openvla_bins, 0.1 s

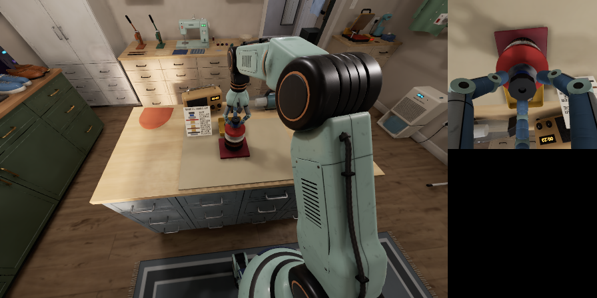R 54 -136 682, 0 63 78, -87 -38 31, 45, tips 0 -31 146, 27 16 146, -26 15 146. Base. Head -6 51. Camera 667, 0 -63 -78

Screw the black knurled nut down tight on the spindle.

128 128 128 128 102 96 81 128 128 128 128 128 128 128 128 128 128 128 128 128 128
